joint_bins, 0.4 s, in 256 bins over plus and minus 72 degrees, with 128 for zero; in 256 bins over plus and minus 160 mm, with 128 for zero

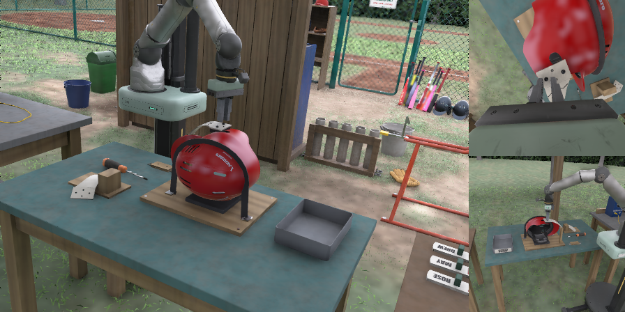R joints -70 44 -14 75 11 63 166, 332 550 262, 0 0 -100, 94 -35 0, 15. Torso joints 538. Base. Camera 1489 1198 656, -83 -43 -37, -49 87 8

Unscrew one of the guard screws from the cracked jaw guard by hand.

128 129 128 129 128 126 128 35 128 128 128 128
